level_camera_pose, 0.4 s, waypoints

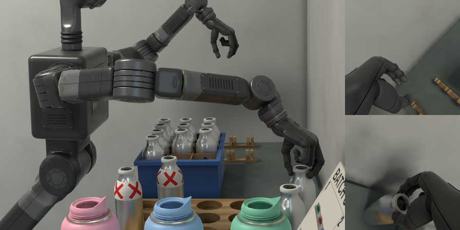R 294 440 1329, 0 100 0, 92 0 -39, 32, tips 15 20 124, 24 67 125, 6 67 125, -10 40 65, -21 39 59. L 178 231 2109, 0 100 0, -92 0 39, 26, tips 15 -27 124, 21 -68 126, 4 -67 125, -9 -33 67, -20 -33 62. Base. Camera 1384, -1 21 98, 100 5 0
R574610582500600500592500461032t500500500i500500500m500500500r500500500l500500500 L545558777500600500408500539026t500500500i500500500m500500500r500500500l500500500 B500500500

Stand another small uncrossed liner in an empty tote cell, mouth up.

R569600588500600500592500460015t501515497i500492498m500494497r500500496l501501496 L545558777500600500408500539025t501499499m500501499r499500501
